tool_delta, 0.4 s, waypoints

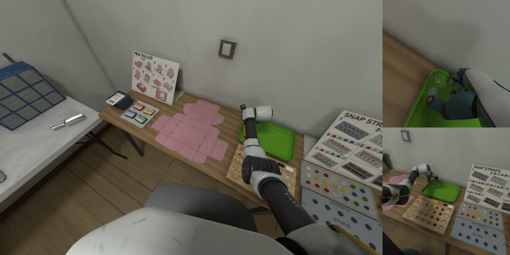R 392 653 516, 0 100 0, 56 0 83, 14, tips 50 47 108, 15 98 118, 5 54 107, -10 40 86, -20 38 69. Base. Camera 1498, 0 80 60, 100 0 0

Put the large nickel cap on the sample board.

R500500500500500500512t509557465i511543481m500591505r493599517l480578524 B500500500
